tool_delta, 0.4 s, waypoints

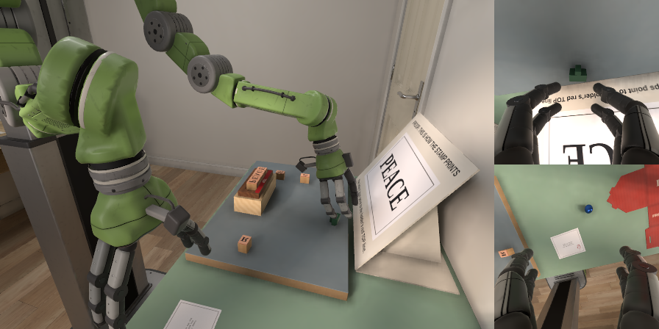R -123 289 275, 10 99 2, -55 8 -83, 126, tips 18 -74 147, 18 74 147, -18 74 147, -18 -74 147. L 239 374 580, 32 93 -20, 53 0 85, 48, tips 19 32 147, 18 -32 147, -18 -32 147, -18 32 147. Base. Camera 1212, 0 40 91, 100 1 0

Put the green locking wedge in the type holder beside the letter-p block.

R500500500t500500500r500500500 L502500504500499500499t500499500i500501500m500501500r500499500 B500500500
